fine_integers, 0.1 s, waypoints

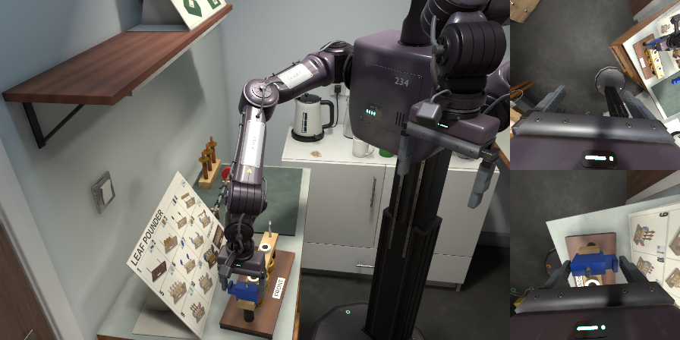R 576 -58 136, 0 0 -100, 59 -81 0, 90. L 432 301 575, 0 0 -100, 0 -100 0, 110. Base. Camera 975 542 930, -52 -68 -52, -78 62 -4
57556,-5777,13554,-29883,-9682,-41,8997,43154,30057,57480,31399,-5,-33,11000,0,0,0

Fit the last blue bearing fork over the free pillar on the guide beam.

57457,-5847,16070,-29869,-9671,-54,9997,43184,30118,57458,31407,-3,-17,11000,5,-9,-4
